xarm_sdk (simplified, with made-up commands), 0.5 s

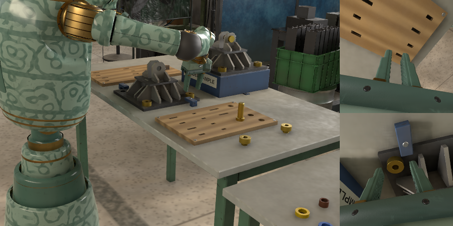R 563 -111 881, -1 25 -97, -100 0 1, 48. L 431 362 984, 0 1 -100, -96 -27 0, 18. Base. Camera -393 -1426 1376, 51 79 -35, 84 -54 2
right.set_servo_cartesian([563.4, -110.7, 880.7, 179.7, 14.4, -89.9])
right.set_gripper_position(370)
left.set_servo_cartesian([430.5, 362.4, 984.4, 180.0, 0.5, -74.1])
left.set_gripper_position(138)
base.move(0.0, 0.0, 0.0)

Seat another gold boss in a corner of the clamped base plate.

right.set_servo_cartesian([534.3, -238.9, 884.8, 179.6, 10.6, -90.1])
right.set_gripper_position(393)
left.set_servo_cartesian([430.4, 362.1, 984.5, 180.0, 0.5, -74.1])
